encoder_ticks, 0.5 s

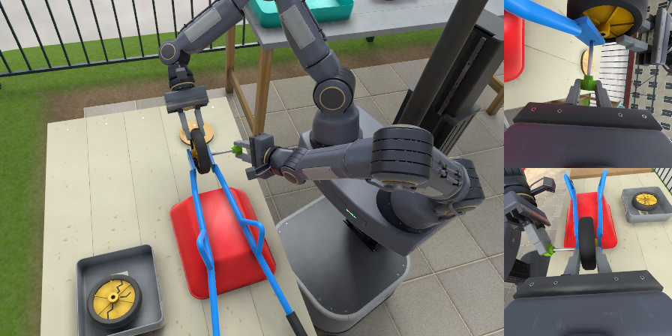R joints 51 28 20 91 27 72 59, 450 -319 884, 21 79 -58, 97 -26 -1, 27. L joints -25 55 20 113 147 23 61, 354 -243 836, 16 -87 -46, -15 -48 86, 26. Torso joints 403. Base. Camera 787 340 1652, -40 -48 -78, -81 58 6
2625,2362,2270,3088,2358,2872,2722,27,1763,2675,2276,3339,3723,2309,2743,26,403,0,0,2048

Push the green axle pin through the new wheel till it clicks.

2626,2377,2267,3092,2357,2858,2709,0,1763,2675,2276,3339,3723,2309,2743,0,403,0,0,2048
